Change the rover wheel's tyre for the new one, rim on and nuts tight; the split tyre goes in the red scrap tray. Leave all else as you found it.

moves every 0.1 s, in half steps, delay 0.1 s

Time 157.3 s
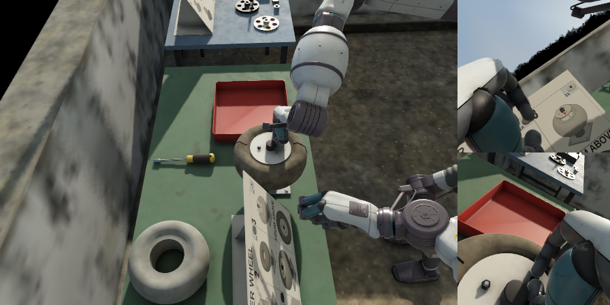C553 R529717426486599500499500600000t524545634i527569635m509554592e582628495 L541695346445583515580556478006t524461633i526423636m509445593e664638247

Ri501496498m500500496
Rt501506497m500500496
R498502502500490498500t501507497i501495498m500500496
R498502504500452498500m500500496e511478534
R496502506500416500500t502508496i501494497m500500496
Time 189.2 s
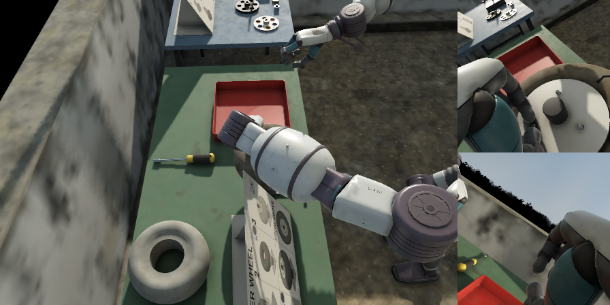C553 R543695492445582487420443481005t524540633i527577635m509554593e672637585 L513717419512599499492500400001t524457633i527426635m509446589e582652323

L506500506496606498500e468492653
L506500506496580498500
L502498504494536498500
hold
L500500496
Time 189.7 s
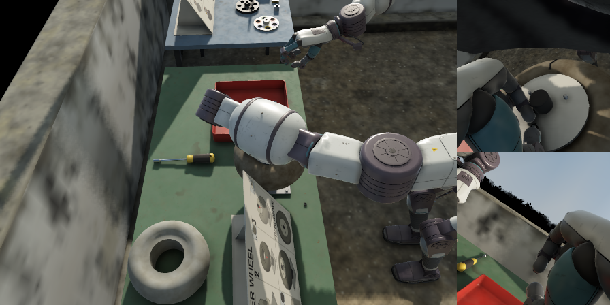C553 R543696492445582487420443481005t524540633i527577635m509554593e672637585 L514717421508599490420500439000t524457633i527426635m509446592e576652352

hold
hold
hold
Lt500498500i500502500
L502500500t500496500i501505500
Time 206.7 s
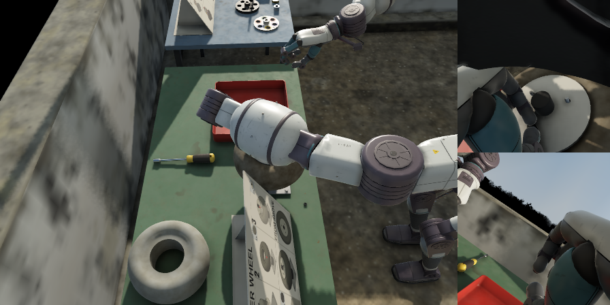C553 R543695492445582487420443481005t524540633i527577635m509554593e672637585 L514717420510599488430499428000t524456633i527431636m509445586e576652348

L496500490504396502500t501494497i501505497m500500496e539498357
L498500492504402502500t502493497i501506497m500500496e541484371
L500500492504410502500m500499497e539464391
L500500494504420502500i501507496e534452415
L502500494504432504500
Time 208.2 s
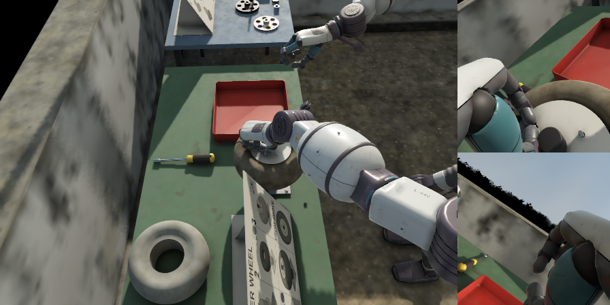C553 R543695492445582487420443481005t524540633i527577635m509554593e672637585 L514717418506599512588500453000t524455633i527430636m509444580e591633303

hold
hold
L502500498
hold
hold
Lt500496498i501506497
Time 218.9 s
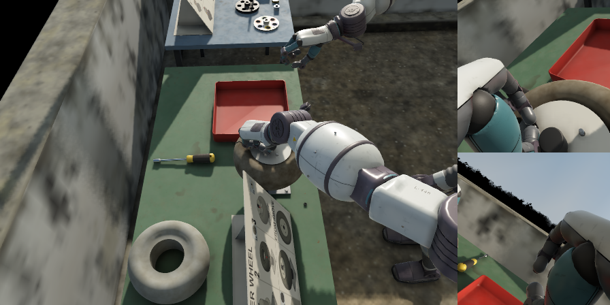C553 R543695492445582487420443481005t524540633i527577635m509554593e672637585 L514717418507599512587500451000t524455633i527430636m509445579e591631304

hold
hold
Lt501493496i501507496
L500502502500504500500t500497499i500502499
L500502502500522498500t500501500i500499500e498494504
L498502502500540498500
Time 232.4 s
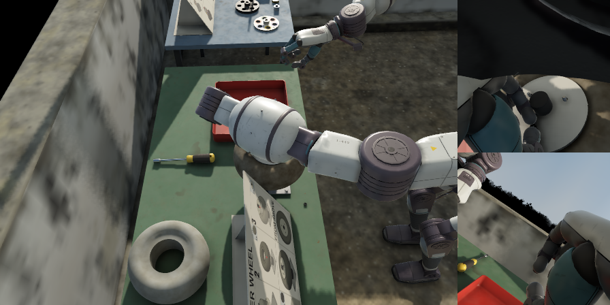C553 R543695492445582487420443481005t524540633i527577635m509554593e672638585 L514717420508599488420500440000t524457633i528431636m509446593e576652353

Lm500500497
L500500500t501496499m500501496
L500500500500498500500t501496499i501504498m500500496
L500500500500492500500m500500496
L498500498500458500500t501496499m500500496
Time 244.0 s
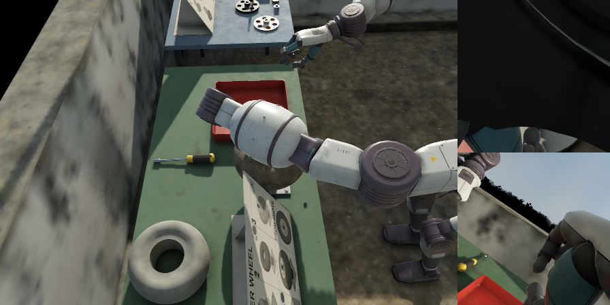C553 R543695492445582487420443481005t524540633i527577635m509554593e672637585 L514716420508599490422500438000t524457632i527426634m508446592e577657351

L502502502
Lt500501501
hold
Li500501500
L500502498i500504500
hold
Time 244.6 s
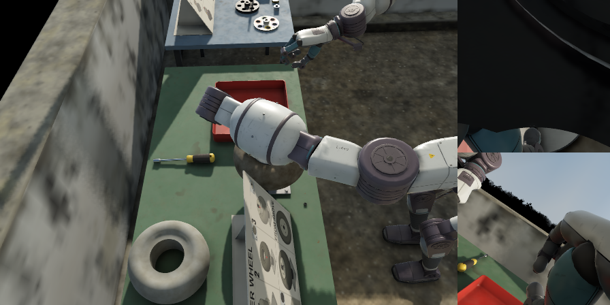C553 R543695492445582487420443481005t524540633i527577635m509554593e672637585 L514717421508599489420499440002t524458634i527425635m509446592e576657353

Li500504500
Li500504500
Li500504500
L500500500500498500500i500504500
Lt500498499i500501499
Lt501494498i501503498m500500497
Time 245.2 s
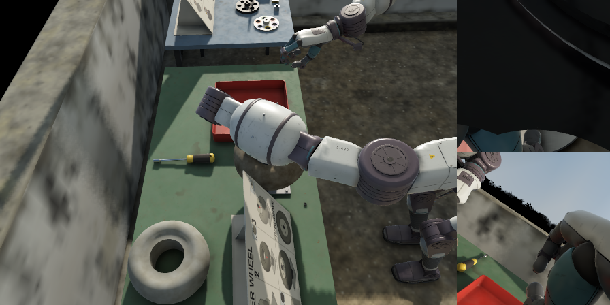C553 R543695492445582487420443481005t524540633i527577635m509554593e672638585 L515717420508599488421499439000t524458634i527431636m509446592e576657353

Lm500501496
L498502500500492500500i501504498
L498502498500456500500t500497499m500500496e507506444
L496502496500420500500m500500496
L496502492502400500500i500503499m500500496e533518361
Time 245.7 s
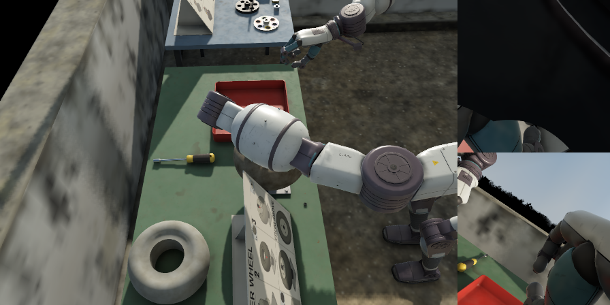C553 R543695492445582487420443481005t524540633i527577635m509554593e672637585 L514717420510599490437499423000t524456633i528432635m509446587e577657348

L496502490504396502500m500499497e541512355
L498502490504402502500t501497499m500499499e545504367
L500502492504408502500m500499501e541484387
L500502492504418502500e536470407
L502502494504428502500m500500502e530468429
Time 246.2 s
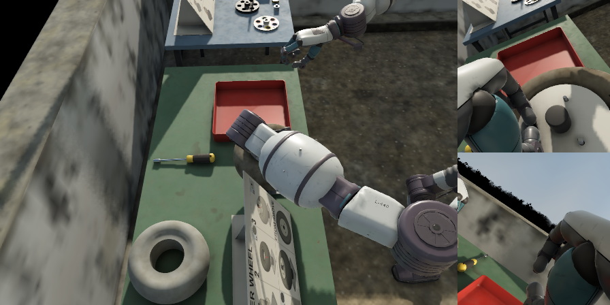C553 R543695492445582487420443481005t524540633i527577635m509554593e672637585 L514717420514599500514498401000t524456633i527431635m509445584e586657315

L502502494504436502500
L502502496504438502500
L504502496502438500500
L504502496500440500500e513504478
L504504496500442502500e514544486
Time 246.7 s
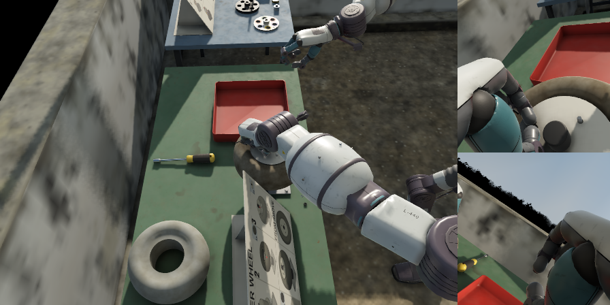C553 R543695492445582487420443481005t524540633i527577635m509554593e672637585 L514717419510599510573499432000t524455633i527431636m509445586e591648302

L504504496500454502500e510550494
L502502498500478502500
L502500500
L500498500
hold
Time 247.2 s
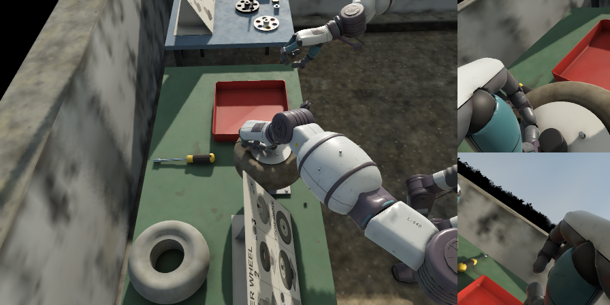C553 R543695492445582487420443481005t524540633i527577635m509554593e672637585 L514716418507599513588500453000t524455633i527431636m509445586e593655300

L502496500i501504497
L502494500
L500492500m500500499
L500492500i500504499
L500492500t500497499m500500497
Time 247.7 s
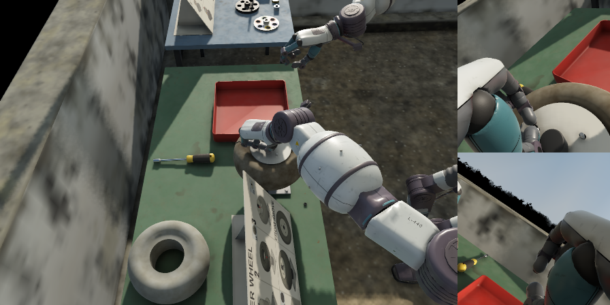C553 R543695492445582487420443481005t524540633i527577635m509554593e672637585 L514715418507599512588500453000t524455633i528432634m509445586e593655300

Lm500500496
L500498500t501495498i501503499
Lm500500497
Lm500499497
hold
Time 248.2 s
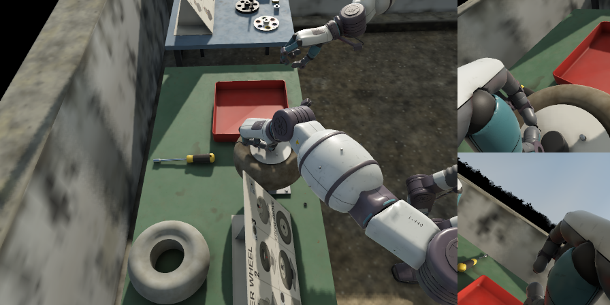C553 R543695492445582487420443481005t524540633i527577635m509554593e672637585 L514714418507599512588500453000t524455634i528433635m509445581e593654300

Rt500499502i499502503m500500501
Rt501490511i499512513m499502514
Rt500474519i500532519m498512538
Rt500461518i503544515m499547556
Rt501460509i507537505m501571546
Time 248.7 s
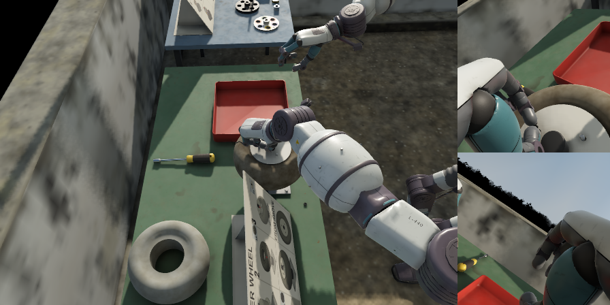C553 R543695492445582487420443481036t524523649i525600653m507558620e672637585 L514714418507599512588500453000t524455634i528433635m509444579e593654300

Rt498471500i507519498m502563522
Rt497485497i505507498m502531502
Rm501512499
hold
hold
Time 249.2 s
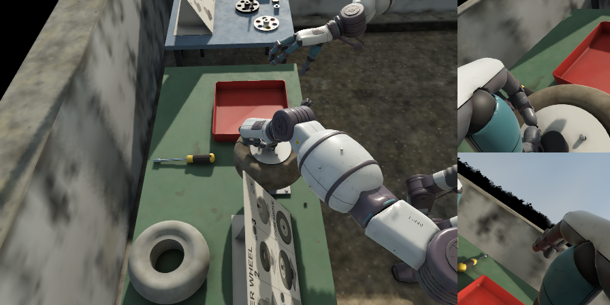C553 R543695492445582487420443481119t522487652i533627655m509628654e672637585 L514714418507599512588500453000t524455634i528433635m509444579e593654300

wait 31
Lt501494497i500502500
hold
hold
Rt500509502i500498500m500497500 L500486500
Rt500512502i500494500m500494500 L502472498500498500500
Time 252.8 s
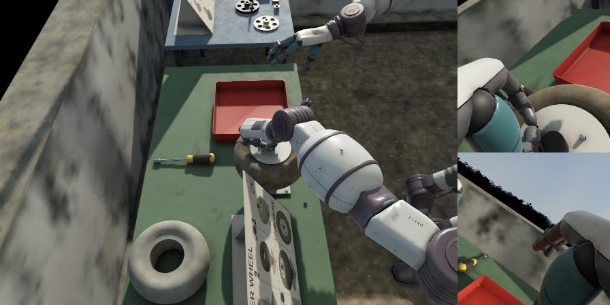C553 R543695492445582487420443481119t522486652i533627654m509630655e672637585 L514714418507599512588500453000t524455634i528433635m509444579e593654300

Rt500514501i501492500m500491500 L512456488500496500500
R500500496t500512500i501493499m500490500 L527450475500492500500
R496498480500502496500t500510500i501493499m500489500 L547462455500486500500e531476451
R491498462502504490500t500510500i500491500m500489500 L567484438500482500500e546484435
R485498440504506486500t500511500i500490500m500489500 L574496428500480500500t501493496i500504498e556494429
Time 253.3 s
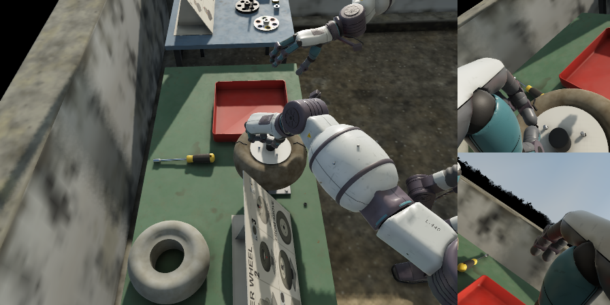C553 R543695490446583487419444482092t522504653i534616655m509618654e670637585 L520704413505599513591500459000t524455634i528433636m509444579e597650293

R478498422504506484500t500511500i500489500m500489500 L576500426500478498500t502492495i501505497e558496433
R472498407503508478500t500510500i500489500m500489500 L576504428500478498500t502491495i501506497e561498437
R470498397503510476500t500509500i500489500m500489500 L574508430498478498500t502490494e563500439
R469496391503510474500t500508500i500489500m500489500 L572524432498480498500t502489494i501507497e563506444
R467498389503512474500t500498500i500499500m500499500 L567544436500480498500e561514451
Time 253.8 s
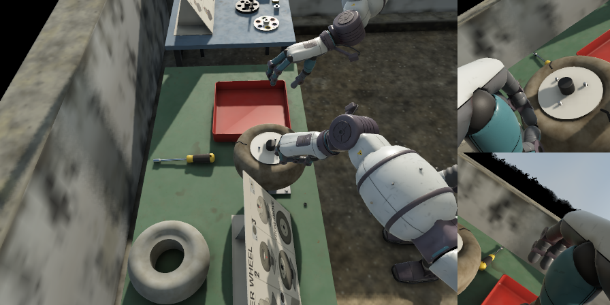C553 R537695469460591491410459486060t522519653i534599655m509600655e641626573 L540704393502599514598501479000t525455634i528433635m509444579e614649274

R467498387505512474500t500502499i500498499m500498499 L555566449500482498500
R467496389505510474500t500499500i500497500m500498500e389452389 L541584461498486498500t501492495i500504499m500500499
R467496393503508476500t500504500i500495500m500495500e403454384 L523596477498490498500t501495496i500502500
R470498399503510476500t500503500m500496500e417462390 L510602492500494498500
R474500409504508480500t500502500i500499500m500499500e432474398 L504604498500496500500
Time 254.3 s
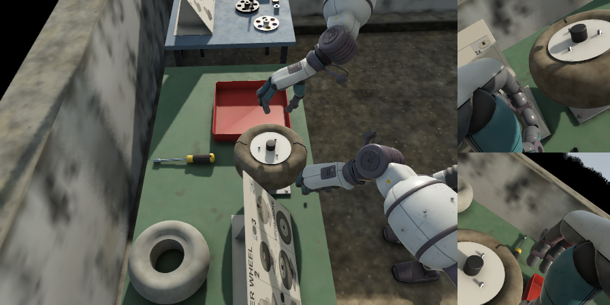C553 R530695441481598497402481494051t522522653i534593654m509595654e609613544 L553720381501599514600500493000t525455634i528433635m509444579e626656265

R478504421502506482500t500505500i500498500m500498500e446486411 L502602498500496502500t501493496
R483510440502506486500t500499500i500499500m500501500 L502592500500496502500t501492496i501504498
R487520458502504492500t500503500i500498500m500498500 L502580500t501491496i501505498
R491526478500502496500t500499500i500501500m500499500 L502568502500498500500t502490495i501506497
R498524492i500501500 L500552502500498500500t501491495i500504498e494522510
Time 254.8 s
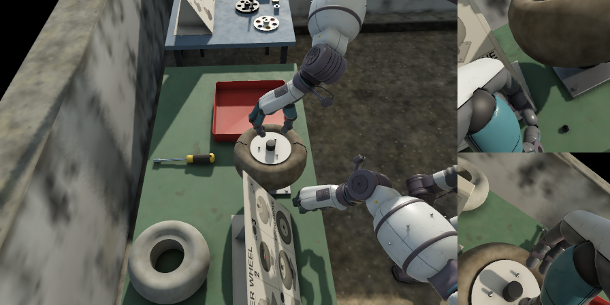C553 R524698419499600500400499501045t522525653i534590655m509592654e595610522 L554749380500599514600500497000t524455634i528433635m509444578e626668268

R500514500i500501500 L500536500t501493496i500504499
L500522500t501494497i500502500
R500498500 L502512500
hold
hold
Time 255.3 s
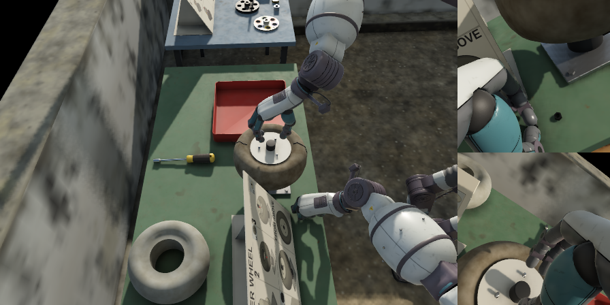C553 R524701418500600500400500501045t522525653i534591655m509591654e594612521 L554758381500599514600500498000t524455634i528433635m509444578e626672270

hold
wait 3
L500502500
L500504500
L500506500
L500506500500498500500
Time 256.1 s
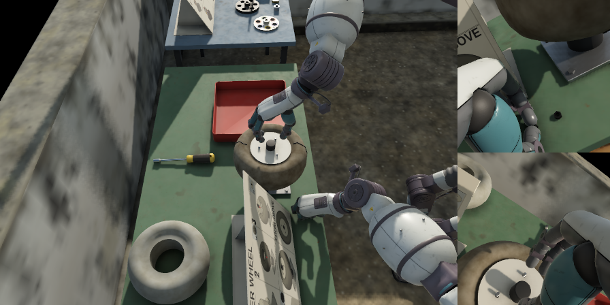C553 R524701418500600500400500501045t522525653i534591655m509591654e594613521 L554759380500599514600500498000t524455634i527433635m509444578e626673270

L500504500
L500504500
L500504500
L500506500
L500500500
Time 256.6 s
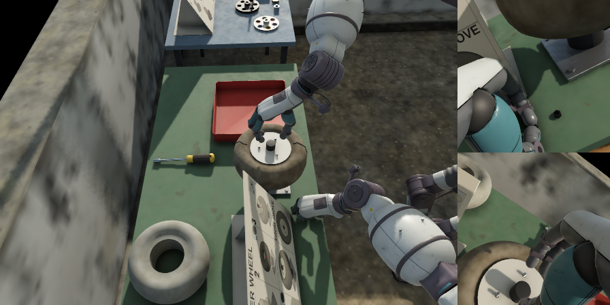C553 R524701418500600500400500501045t522525653i534591655m509591654e594613521 L554760380500599514600500499000t524455634i527433635m509444578e626673270

hold
hold
hold
hold
hold
R500514500t500502500i500497500m500497500 Lt500497498i500501500
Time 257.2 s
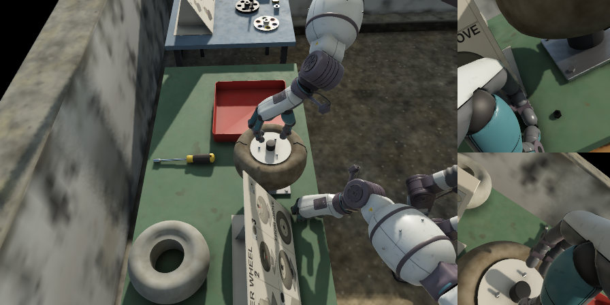C553 R524701418500600500400500501045t522525653i534591655m509591654e594613521 L554760380500599514600500499000t524455634i527433636m509444578e626674270

R500530502t500503500i500498500m500499500 Lt500499500i500501500
R500540502t500501500 Lt500501500i500499500
R500540500t500501500i500499500m500499500e494518496
R500536500t500504499i500497499m500497499 Lt500501500i500498500
R500524500t500501500i500499500m501500500 Lt500502500
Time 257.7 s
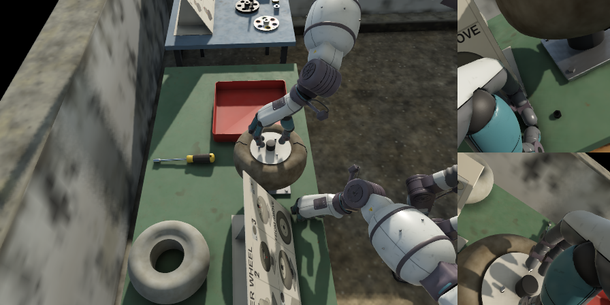C553 R524708418500600500400500501041t522527653i534589655m509589654e592617521 L554760380500599514600500499000t524456634i527432636m509444578e626674270

R500512500m500500501 Lt500506500i499495500
Rm500501501 L500498502i499492500m500501506
L500490502t500503500m500501507
L500478500m500499509
L500464498m500500508
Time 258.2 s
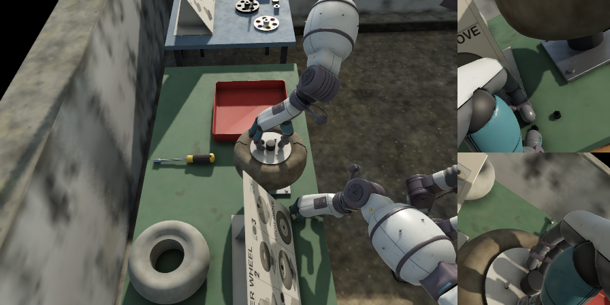C553 R524712418500600500400500501039t522528653i534588655m509588655e592619521 L554759381500599514600500499005t524461634i527426636m509445581e626674270

L500450500t500499499m500500507
L500434498m500501505e500464490
Rm500499500 L498420494500502502500e504456486
L496406482498504508500e517454476
L495404464498504514500e537454465
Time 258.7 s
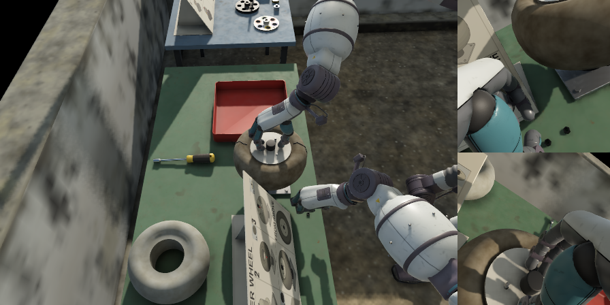C553 R524712418500600500400500501039t522528653i534588655m509588655e592619520 L554743380499599514600501498006t524460633i526423636m509446592e627666267

L491412440499508522500
Rt499500500m500501500 L490426422497510530500
L486434414497512534500
L482436416497512536500
L480438428497512534500
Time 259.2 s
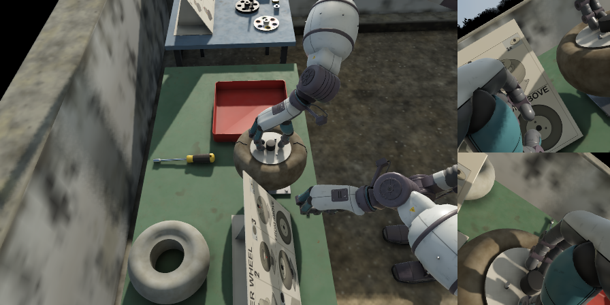C553 R524712418500600500400500501039t521528653i534588655m509588655e592619520 L550720363477597512597524490006t524460633i526423636m509446593e645655254

L481438446499510532500
L481442460499508528500
L481446470499508522500
R500500500 L483454476498506518500
L486460482500504514500
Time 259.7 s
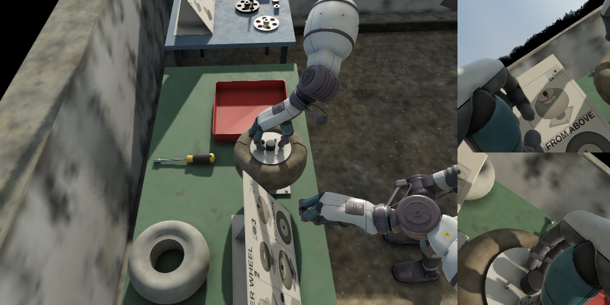C553 R524712418500600500400500501039t521528653i534588655m509588655e592619520 L544705350455588513586547482006t524460633i526423636m509446593e663650247

L490470488500504512500
L492478492500502508500
L496490496500500504500
hold
hold
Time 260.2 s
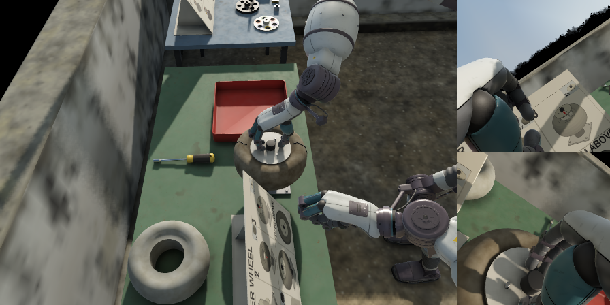C553 R524712418500600500400500501039t521528653i534588655m509588655e592619520 L541695346446583515580556479006t524460633i526423636m509446593e667648246

hold
Rt500503500i500496500m500496500 L500500500
Rt500505500i500495500m500495500
Ri500495500m500495500
Rt500504500i500495500m500495500
Rt500504500i500495500m500495500
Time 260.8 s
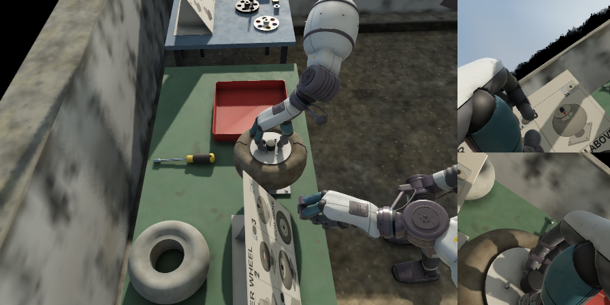C553 R524712418500600500400500501031t521532653i534583655m509584655e592619520 L541695347446583515580556479006t524460633i526423636m509446593e667648246

Rt500504500i500495500m500495500
Rt500504500i500499500m500495500
Rt500501500m500500499
Rt501511497i499493498m500495497
Rt502522493i498487496m499489495
Rt502522493
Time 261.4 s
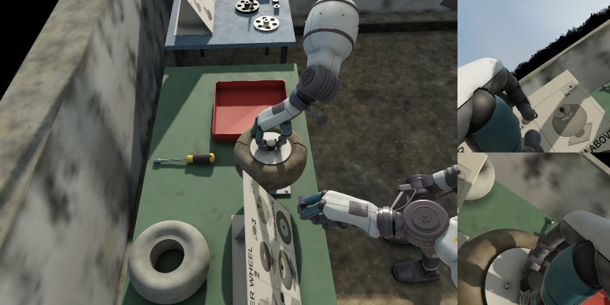C553 R524712418500600500400500501024t521536653i534580655m509580655e592619520 L541695347446583515580556479006t524460633i526423636m509446593e666648246

Ri498487496m499489496
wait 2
R500488500
R500476500
R500466500t502522493i498487496
R500464502t502521493i498488496
R500458514t502524492i497486496m500489496e512474512
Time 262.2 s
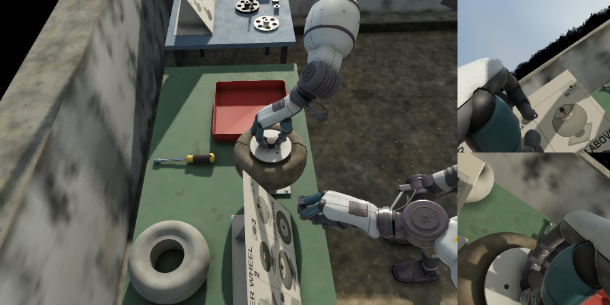C553 R524708418500600500400500501020t521538653i534578655m508578654e593617521 L541696347446583515580556479006t524460633i526423636m509446593e667648246

R501458530t503527490i497485495m500488495e521472526
R503470558t503530489i497483495m500486495e531484547 Le498494500
R506488586i497483494e542496567
R505496606e552504581
R505500618m499486494e560510587
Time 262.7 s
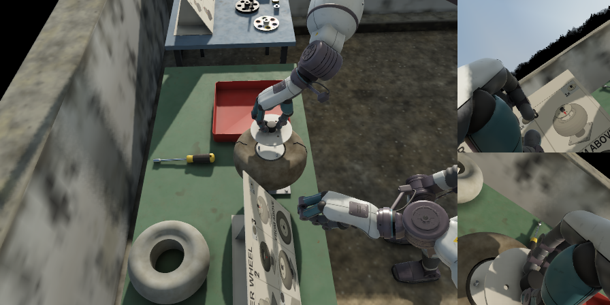C553 R525700430500600500400500501019t521538653i534578655m509578654e600612531 L541695346445582515580557479006t524460633i526423636m509446593e666648246

R507498620e568508588
R507500622e572512584
R507500622e574514578
R507500622e578512574
R507498622e578510566
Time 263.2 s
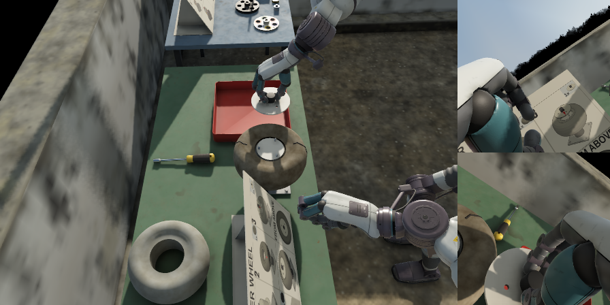C553 R526701463500600500400500501019t521538653i534578655m509577654e619615555 L541696346446583515580556479006t524460633i526423636m509446593e666648246

R507500622e577518562 L500500500
R505498622e579518558
R505500624e577522552
R507500622e575524546
R507498622e573520540
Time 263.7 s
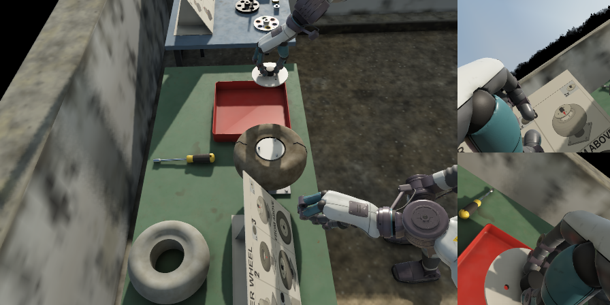C553 R528701494500600500400500501019t521538653i534578655m509577654e640620572 L541696347446583515580556479006t524460633i526423636m509446593e666647246

R507500622e571522536
R505496622e567518530
R505500622e559518525
R507504622e553522521
R505520616e544522517
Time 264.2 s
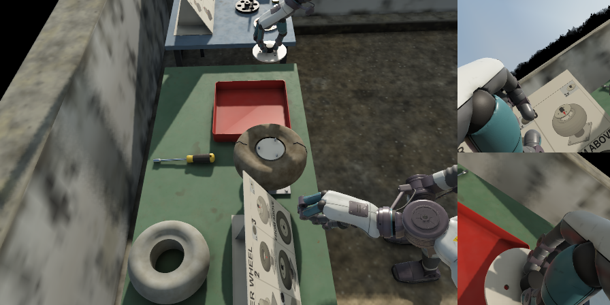C553 R530701531500600500400500501019t521538653i534578655m509577654e659626581 L541696347446583515580556479006t524460633i526423636m509446593e666648246

R504546604e528524511
R504578574e512522506
R501604542e494522502
R500618516e480522494
R500616502e468520491
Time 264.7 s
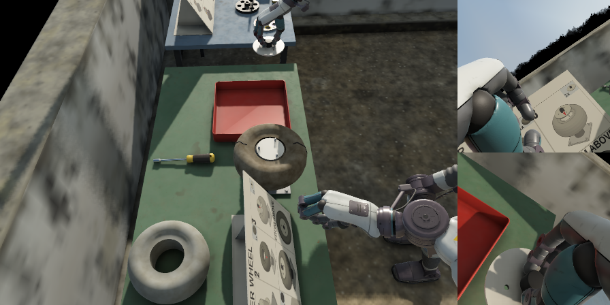C553 R531717555500600499400500501019t521538653i534578655m509577654e665632583 L541695347446583514580556479006t524460633i526423636m509446593e666647246

R500604496e470518491
R502592498e472520491
R502578496e478528493
R500562498e490536496
R500546498e496534498
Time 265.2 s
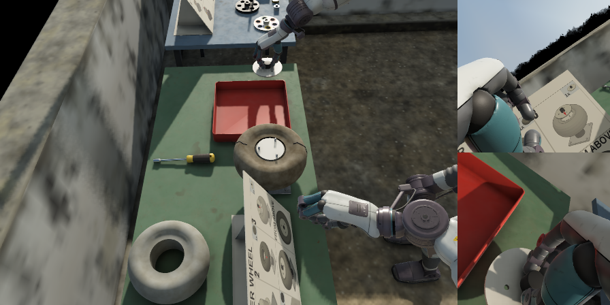C553 R531744555501600500400501501019t521538653i534578655m509577654e657638581 L541695347446583514580556479006t524460633i526423636m509446593e666647246

R500530498e496522498
R500514498
hold
hold
hold
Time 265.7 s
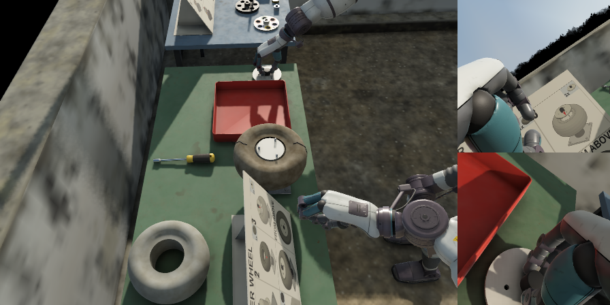C553 R531752555500600500400500501019t521538653i534578655m509577654e656643580 L541695347446583515580556479006t524460633i526423636m509446593e666647246

R500500500
R500502500
R500502500
R500504500
R500504500
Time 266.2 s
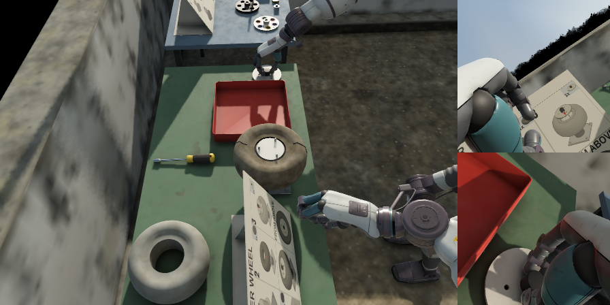C553 R531753555500600500400500501019t521538653i534578655m509577654e655644580 L541695347446583515580556479006t524460633i526423636m509446593e666647246

R500504500
R500504500
R500504500
R502504500
R502504500
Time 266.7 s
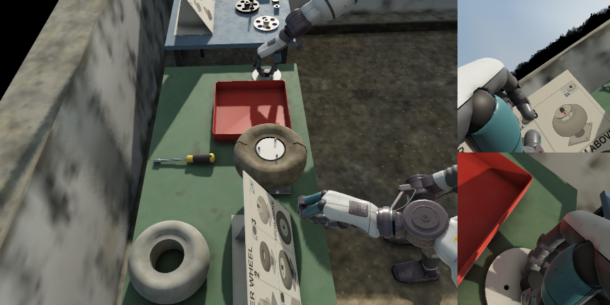C553 R531754555500600500400500501019t521538653i534578655m509577654e655644580 L541695347446583515580556479006t524460633i526423636m509446593e666647246

R502506500
R500500500500500500500
hold
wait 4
Rt502517495i498490497m500493497 L502504512506494498500t500503500i499497499
Rt500502500i500499500m500499500 L503508524510488496500t500507500i499494499
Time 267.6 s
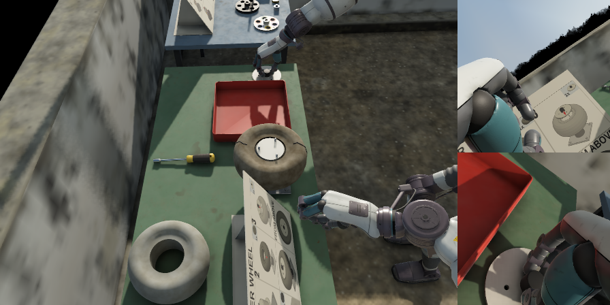C553 R531754555500600500400500501019t521538653i534578655m509577654e655644580 L541695347446583515580556480006t524460633i526423636m509446593e666647246

Rt500499500i500501500m500501500 L503510530512486494500t500510500i499491499
L503508530512484494500t500511500i499489500
Rt500500499i500501500m500501500 L505508530512484494500t500511502i498489502
R500498500t500500499i500501500m500501500 L505510528512486494500t498511508i497489508
R502488500t500496500i500504500m500505500 L505510528514486494500t497511514i497490513
